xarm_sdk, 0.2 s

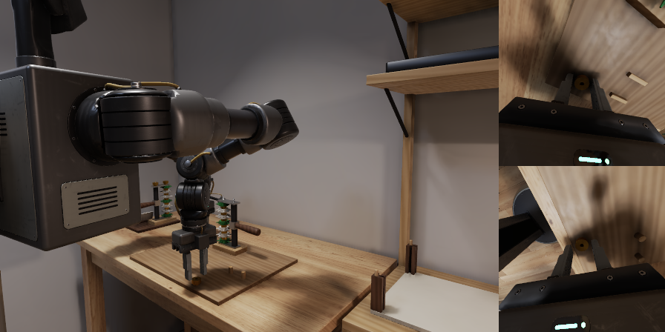R 352 -105 45, 0 0 -100, 96 -27 0, 36. L 656 134 27, 0 0 -100, -100 -8 0, 33. Base. Camera -258 -667 418, 84 53 -11, 53 -84 -2
right.set_servo_cartesian([352.4, -105.5, 45.1, 179.8, -0.1, 74.2])
right.set_gripper_position(277)
left.set_servo_cartesian([656.5, 133.7, 27.1, 180.0, 0.0, -85.3])
left.set_gripper_position(255)
base.move(0.0, 0.0, 0.0)

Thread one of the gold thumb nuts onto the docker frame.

right.set_servo_cartesian([352.4, -105.6, 45.3, 179.8, -0.1, 74.2])
left.set_servo_cartesian([656.7, 133.7, 26.9, 180.0, 0.0, -85.3])
left.set_gripper_position(123)
base.move(-0.1, 0.0, 0.0)
